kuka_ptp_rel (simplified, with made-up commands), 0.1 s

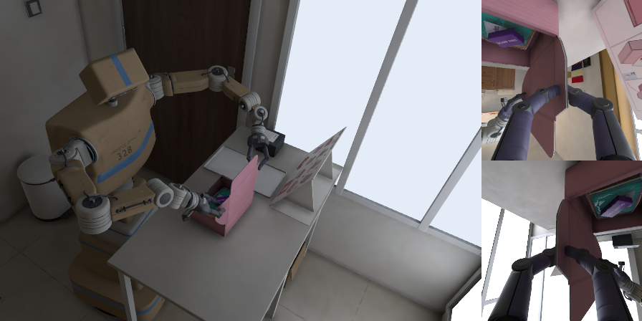R joints 104 40 -101 105 -35 -8 17, 540 -102 189, 53 58 -62, -73 68 0, 0, tips 0 -4 144, 0 10 145. L joints 101 42 -106 72 -25 36 -13, 586 180 188, 33 -78 -53, 92 39 0, 0, tips 0 6 144, 0 -8 146. Torso joints 420. Base. Camera 844 -1014 1297, -20 72 -66, 93 35 10

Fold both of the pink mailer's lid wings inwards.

R: PTP_REL {A1 0.44, A2 -1.34, A3 0.19, A4 2.38, A5 -2.08, A6 -4.51, A7 4.71}
L: PTP_REL {A1 -0.22, A2 2.16, A3 1.09, A4 5.70, A5 -0.06, A6 -6.16, A7 2.73}
L: GRIP(0.1)
